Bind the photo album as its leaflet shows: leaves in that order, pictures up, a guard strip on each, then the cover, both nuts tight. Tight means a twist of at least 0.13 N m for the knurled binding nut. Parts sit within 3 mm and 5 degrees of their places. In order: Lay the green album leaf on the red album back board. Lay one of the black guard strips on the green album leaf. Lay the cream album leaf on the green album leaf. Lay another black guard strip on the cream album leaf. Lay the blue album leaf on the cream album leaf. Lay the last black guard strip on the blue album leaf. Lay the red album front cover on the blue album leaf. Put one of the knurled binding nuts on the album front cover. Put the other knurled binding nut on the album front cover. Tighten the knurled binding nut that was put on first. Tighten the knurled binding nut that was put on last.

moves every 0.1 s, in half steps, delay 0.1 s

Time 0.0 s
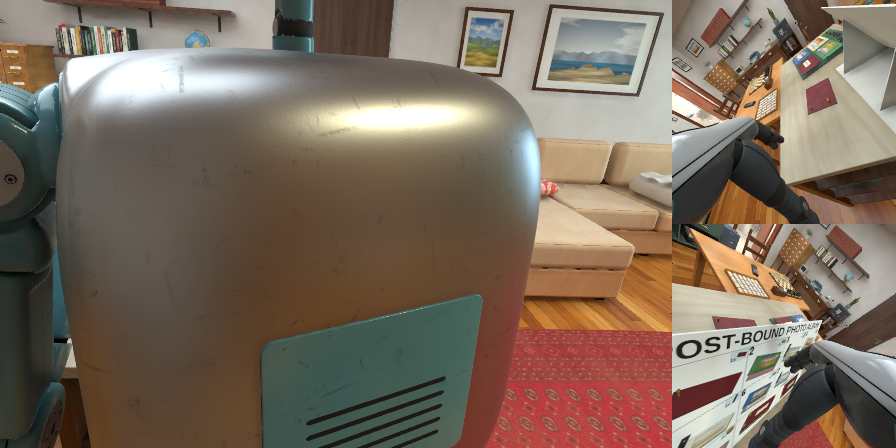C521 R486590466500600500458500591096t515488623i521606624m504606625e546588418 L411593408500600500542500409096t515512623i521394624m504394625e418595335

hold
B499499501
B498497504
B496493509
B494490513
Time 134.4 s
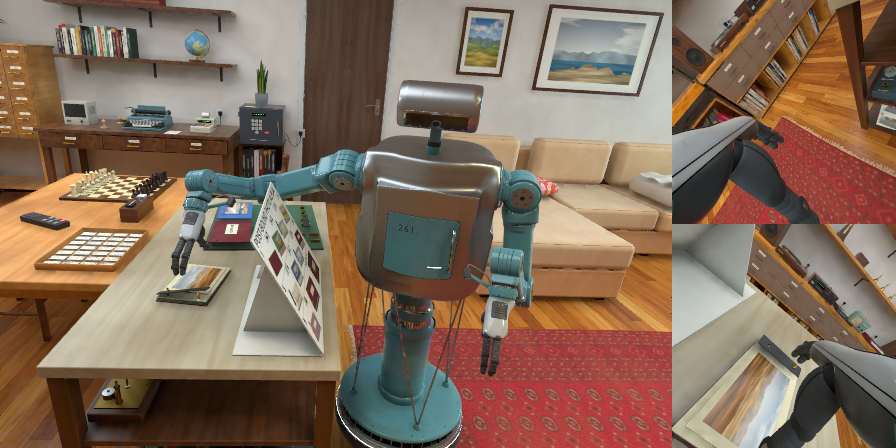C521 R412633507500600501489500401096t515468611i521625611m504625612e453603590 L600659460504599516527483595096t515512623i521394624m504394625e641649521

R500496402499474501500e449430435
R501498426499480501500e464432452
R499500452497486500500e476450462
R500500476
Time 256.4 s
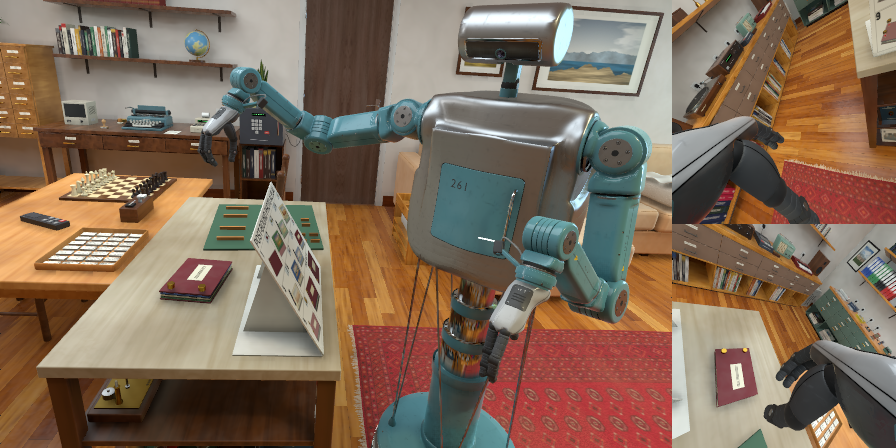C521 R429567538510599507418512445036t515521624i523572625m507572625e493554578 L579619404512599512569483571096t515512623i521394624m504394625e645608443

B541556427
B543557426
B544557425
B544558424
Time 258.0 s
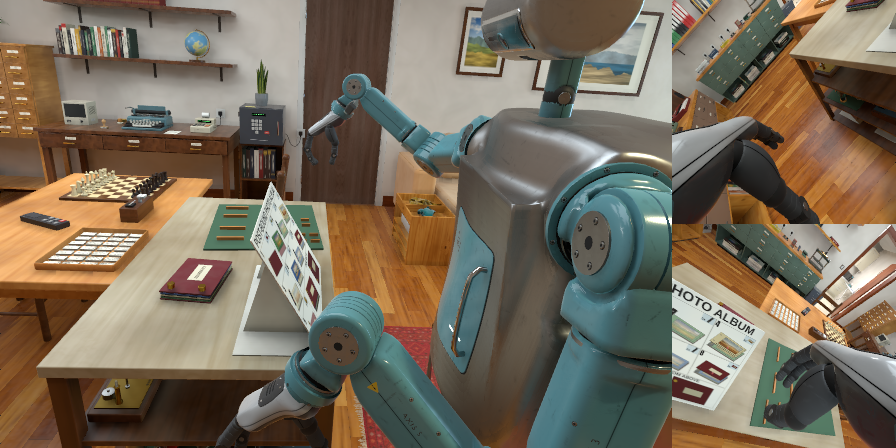C521 R499567549511599496406512532036t515521624i523572625m507572625e571554519 L482619348517599498598483488096t515512623i521394624m504394625e550608317

B529541447
B527538451
B525535455
B522532459
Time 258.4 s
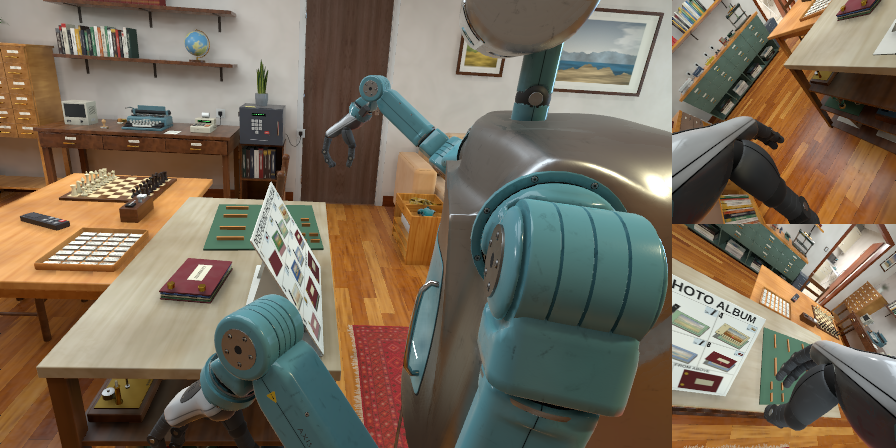C521 R509567544511599495411512545036t515521624i523572625m507572625e576554507 L465619348516599496595483475096t515512623i521394624m504394625e530608310

B519528464
B517524469
B514520474
B511516480
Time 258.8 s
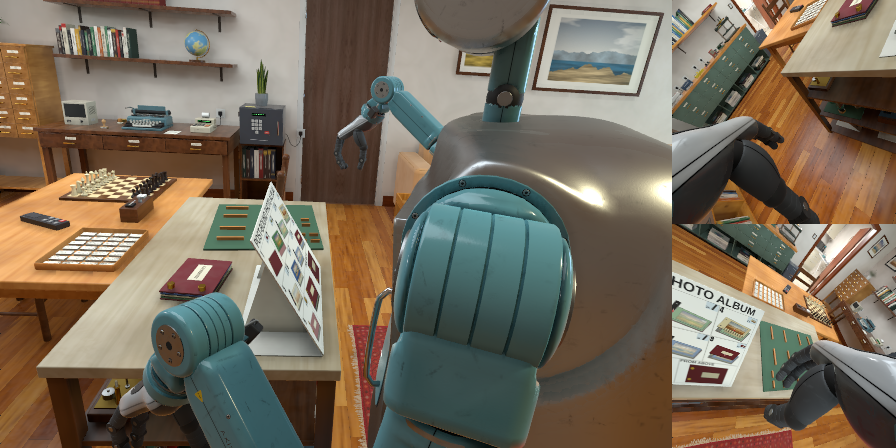C521 R516567540510599493417512554036t515521624i523572625m507572625e580554496 L452619350516599494592483465096t515512623i521394624m504394625e511608304

B508512485
B505508490
B502504495
B501502498
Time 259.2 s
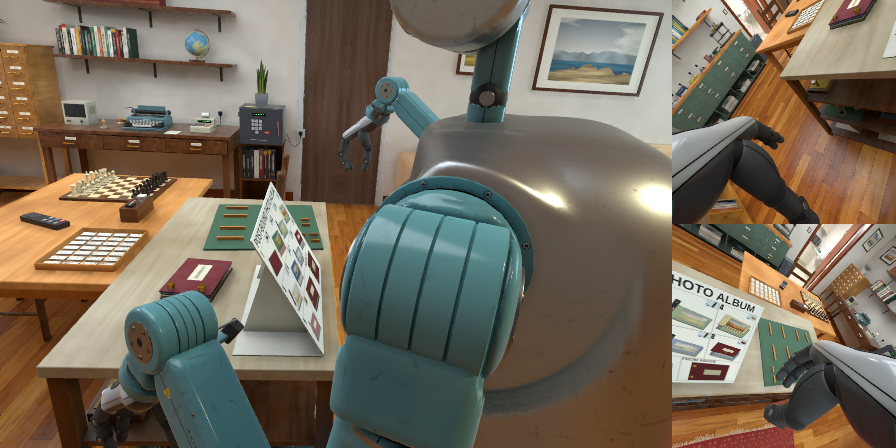C521 R519567539510599493419512558036t515521624i523572625m507572625e581554490 L447619351515599494591483461096t515512623i521394624m504394625e503608303

B502504497
B505508493
B508513490
B510517487
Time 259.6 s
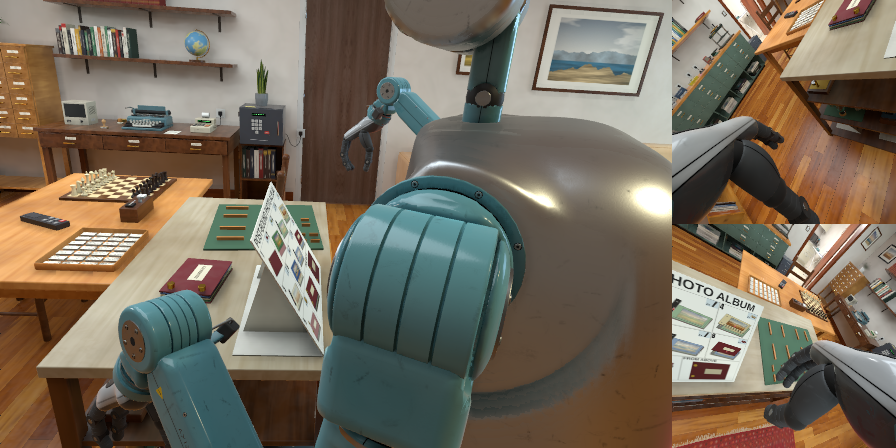C521 R520567538510599493420512559036t515521624i523572625m507572625e580554489 L445618351515599493590483460096t515512623i521394624m504394625e501608302

B512520483
B515523480
B517527478
B519530475
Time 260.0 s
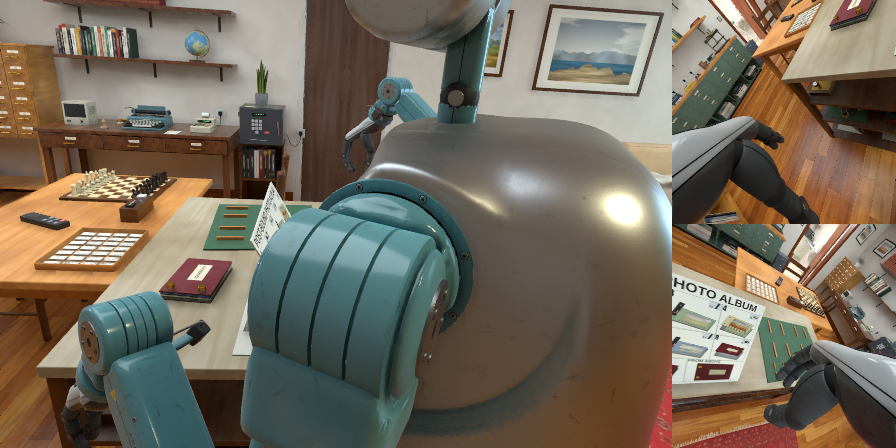C521 R520567533509599492423512563036t515521624i523572625m507572625e579554481 L435618350515599492588483455096t515512623i521394624m504394625e489608299

B521534472
B523537469
B525540467
B527542464
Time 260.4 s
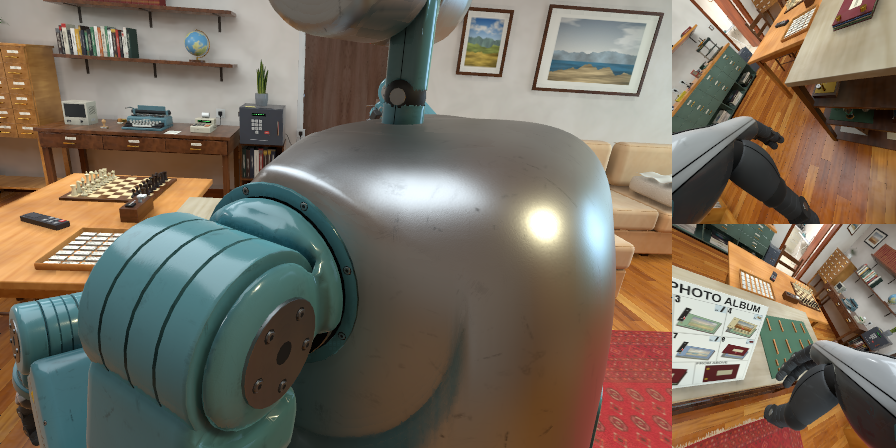C521 R521567523508599491430512571036t515521624i523572625m507572625e573554465 L417618351514599491582483446096t515512623i521394624m504394625e464608293

B529545462
B530547460
B532550458
B534552456
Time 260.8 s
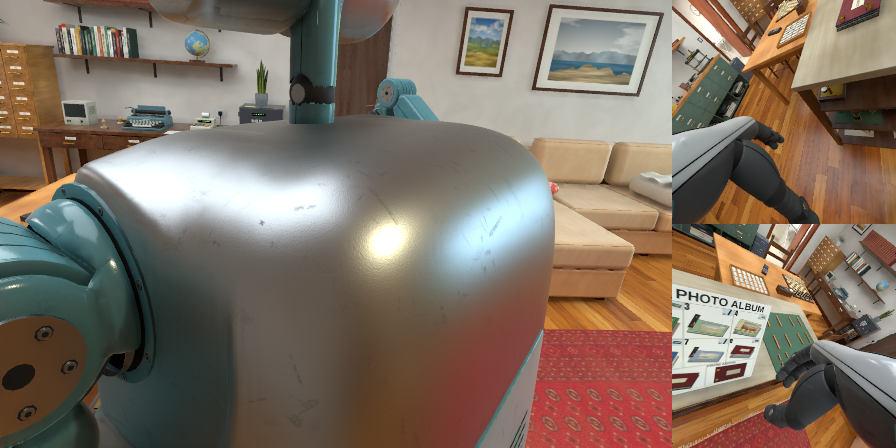C521 R520567512507599490439512579036t515521624i523572625m507572625e565554448 L396618354513599489575483436096t515512623i521394624m504394625e436608291

B535554454
B536556453
B537557452
B538558451
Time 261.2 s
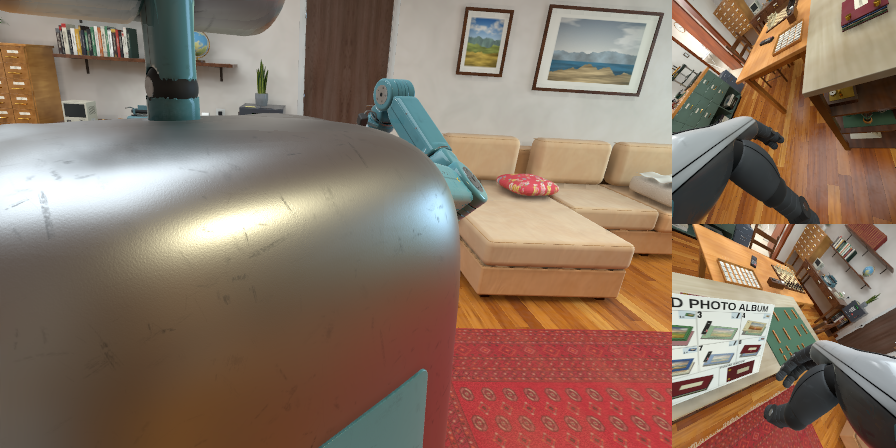C521 R518567501506599490450512586036t515521624i523572625m507572625e556554434 L375618359511599488566483427096t515512623i521394624m504394625e411608292

B539559450
B540561449
B540561448
B540561448
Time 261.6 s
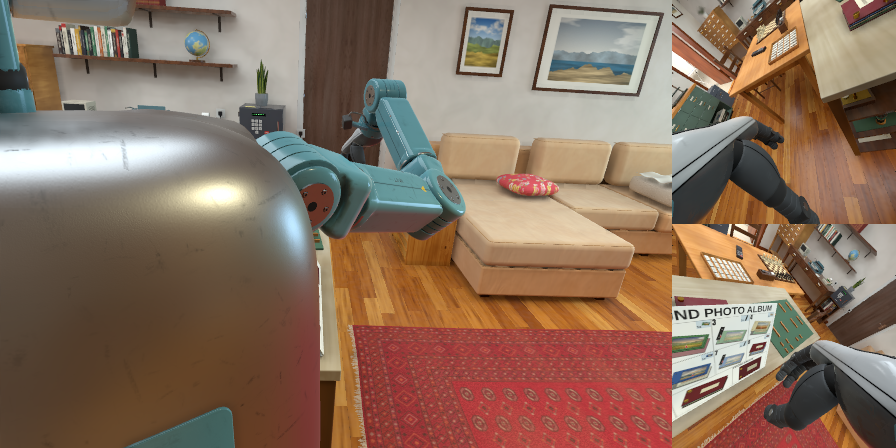C521 R514567488504599489464512592036t515521624i523572625m507572625e541554416 L350618370509599486554483418096t515512623i521394624m504394625e375608298

B541561448
B541562448
B540561448
B539560448
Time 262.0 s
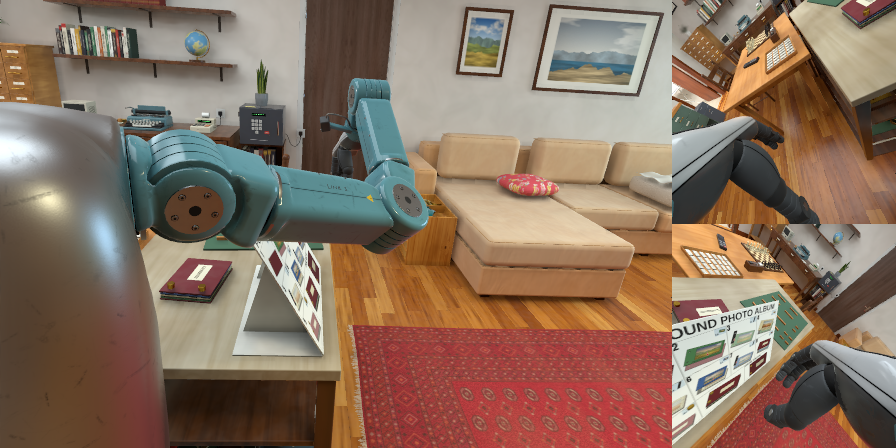C521 R506567474502599488481512597036t515521624i523572625m507572625e517554396 L324619388507599485538483409096t515512623i521394624m504394625e331608314

B539560449
B539559450
B538558451
B536556453
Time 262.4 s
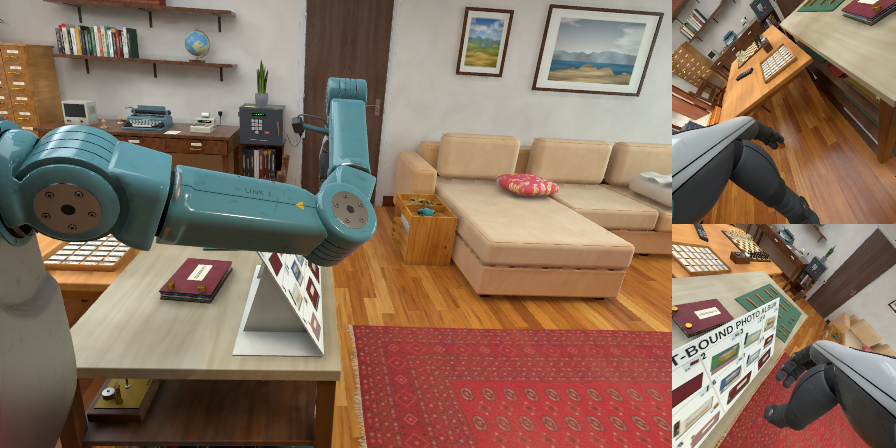C521 R499567464501599488495512599036t515521624i523572625m507572625e502554387 L306619404504599484525483405096t515512623i521394624m504394625e307608328

B535554454
B534553456
B533551457
B531548459
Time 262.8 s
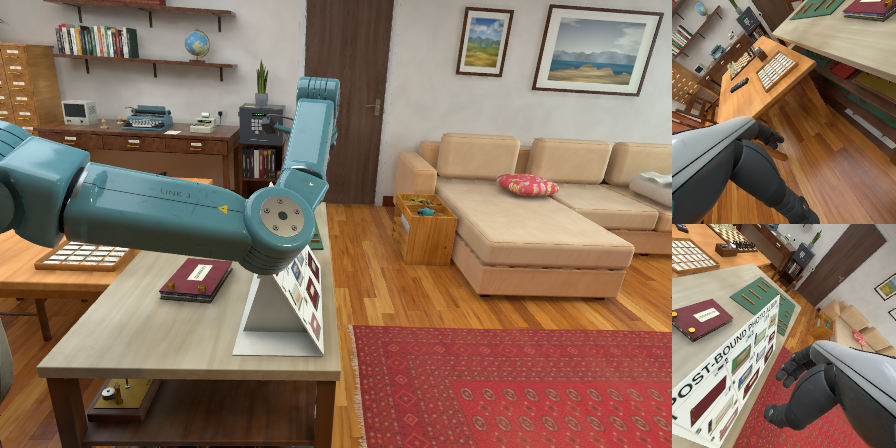C521 R490567455499599488509512599036t515521624i523572625m507572625e481554378 L291619422502599483512483402096t515512623i521394624m504394625e280608347

B529546461
B528544464
B526541466
B524537468
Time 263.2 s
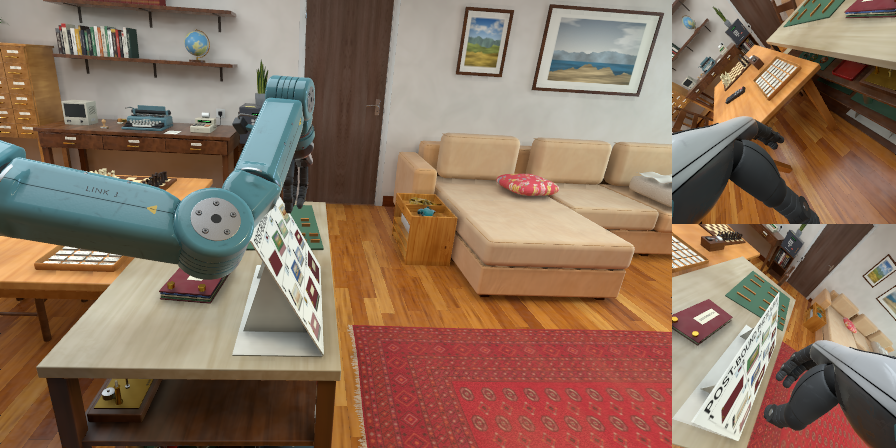C521 R481567448497599488520512597036t515521624i523572625m507572625e463554373 L280618440500599483500483401096t515512623i521394624m504394625e260608367

B521534471
B519531474
B517528477
B515525480
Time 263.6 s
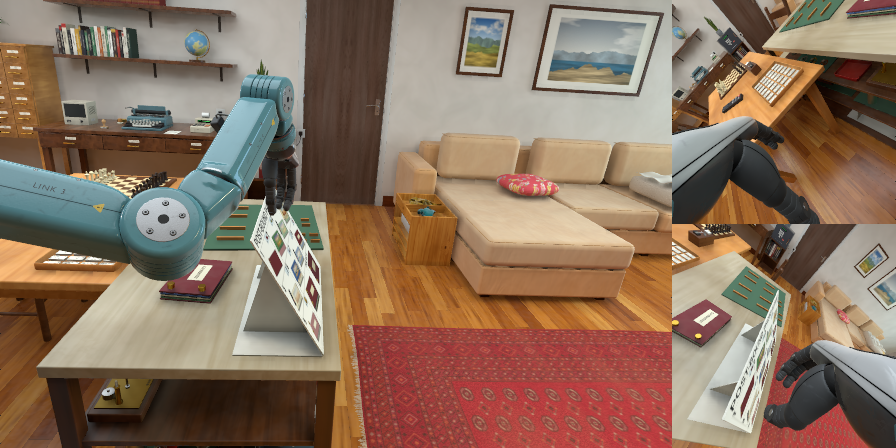C521 R475567444497599488529512595036t515521624i523572625m507572625e450554371 L274619453499599483492483402096t515512623i521394624m504394625e247608383

B513521482
B511517485
B508514489
B506510492
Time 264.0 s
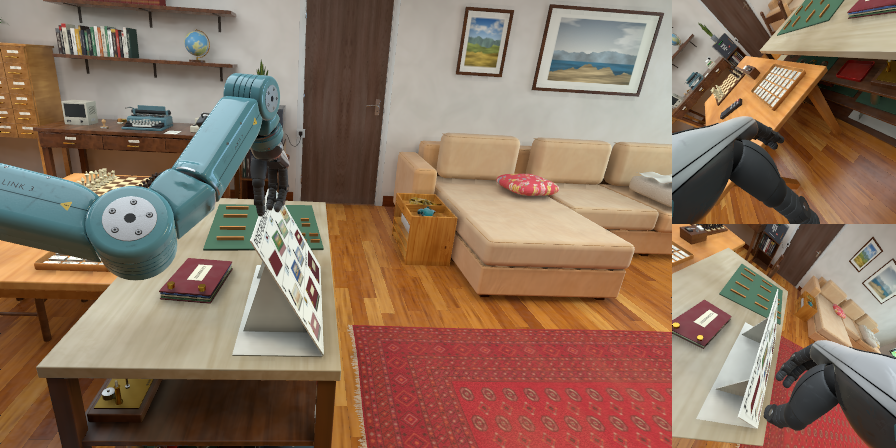C521 R471567442496599489534512593036t515521624i523572625m507572625e441554370 L270619461498599483487483402096t515512623i521394624m504394625e239608394

B503506495
hold
hold
hold
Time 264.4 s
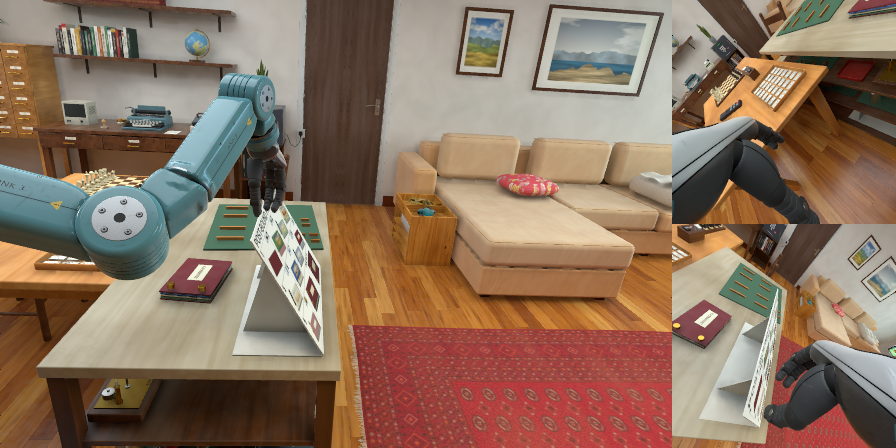C521 R470567442496599489535512593036t515521624i523572625m507572625e439554370 L270619463498599484485483402096t515512623i521394624m504394625e237608397

hold
hold
B502501497
B506505490
